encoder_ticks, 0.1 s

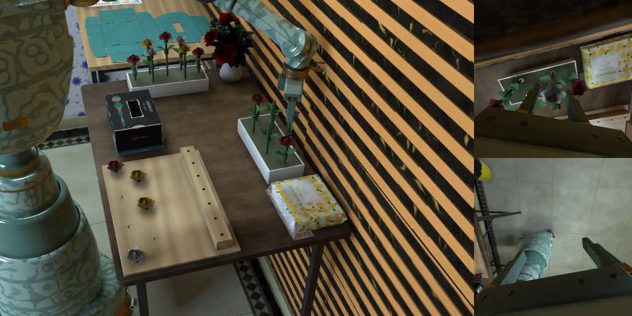R joints 63 67 -62 125 120 -118 95, 368 -298 283, 0 0 -100, 0 -100 0, 110. L joints 74 77 -94 54 124 -80 45, 367 680 181, 0 -1 -100, 74 -67 0, 46. Torso joints 400. Base. Camera 1339 -184 1040, -64 45 -62, 55 83 4
2769,2806,1340,3475,3409,703,3131,110,2886,2928,973,2662,3464,1137,2562,46,400,0,0,2048

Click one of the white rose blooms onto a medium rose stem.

2769,2806,1340,3475,3409,703,3131,110,2867,2915,972,2644,3469,1158,2545,34,401,0,0,2048
